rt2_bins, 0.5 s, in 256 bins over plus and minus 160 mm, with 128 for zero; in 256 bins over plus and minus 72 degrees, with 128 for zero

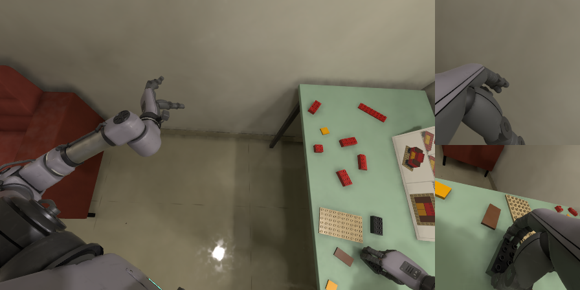R 403 -500 23, 0 0 -100, 26 97 0, 58, tips 15 12 124, 24 85 126, 5 84 125, -11 40 63, -27 38 57. L 462 401 247, 83 -5 -56, -23 -94 -25, 96, tips 15 12 123, 26 -106 124, 5 -106 125, -16 -106 122, -40 -102 103. Base. Camera 206 31 832, 30 20 -93, 56 -83 0

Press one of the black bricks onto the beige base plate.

0 128 128 157 128 128 128 142 128 129 126 128 126 127 128 125 127 128 129 124 128 128 126 128 128 128 128 128 128 0 128 128 128 128 128 128 128 128 128 128 128 128 128 128 128 128 128 128
